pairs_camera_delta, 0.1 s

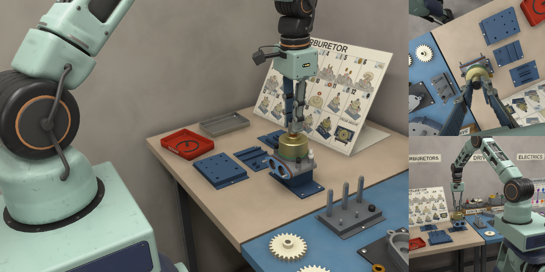R 214 -36 972, 8 89 45, -33 -41 85, 22. Base. Camera 610, -9 -88 -46

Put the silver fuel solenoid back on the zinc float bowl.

position x=+0 y=+1 z=+2 rotation rx=+1.9 ry=+23.7 rz=+11.7 grip=-9 | base forward=+0 left=+0 turn_left=+0.0
